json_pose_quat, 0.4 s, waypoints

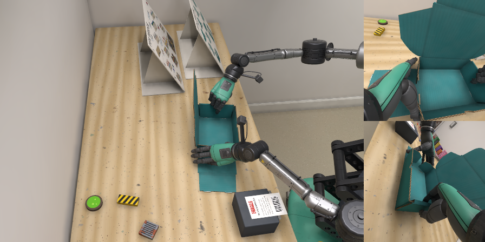R 665 -51 44, 23 10 -97, 21 97 14, 4, tips 11 30 124, 17 53 124, 6 45 59, -10 43 57, -22 41 52. L 632 134 45, 9 -71 -70, -92 -33 22, 96, tips -26 20 107, 22 -143 98, 4 -148 107, -18 -145 97, -28 -104 102. Base. Camera 607 917 1001, 14 -67 -73, -97 -23 2
{"right": {"position": [0.665, -0.051, 0.044], "rotation": [0.109, 0.112, 0.986, 0.061], "gripper": 0.004, "thumb": [0.011, 0.030, 0.124], "index": [0.017, 0.053, 0.124], "middle": [0.006, 0.045, 0.059], "ring": [-0.010, 0.043, 0.057], "little": [-0.022, 0.041, 0.052]}, "left": {"position": [0.632, 0.134, 0.045], "rotation": [0.299, 0.779, -0.494, 0.244], "gripper": 0.096, "thumb": [-0.026, 0.020, 0.107], "index": [0.022, -0.143, 0.098], "middle": [0.004, -0.148, 0.107], "ring": [-0.018, -0.145, 0.097], "little": [-0.028, -0.104, 0.102]}, "base": [0.000, 0.000, 0.000]}

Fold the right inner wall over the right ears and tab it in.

{"right": {"position": [0.665, -0.052, 0.026], "rotation": [0.099, 0.112, 0.987, 0.057], "gripper": 0.000, "thumb": [0.016, 0.037, 0.123], "index": [0.017, 0.052, 0.123], "middle": [0.006, 0.044, 0.065]}, "left": {"position": [0.634, 0.126, 0.041], "rotation": [0.311, 0.754, -0.533, 0.225], "thumb": [-0.009, 0.024, 0.113]}, "base": [0.000, 0.000, 0.001]}
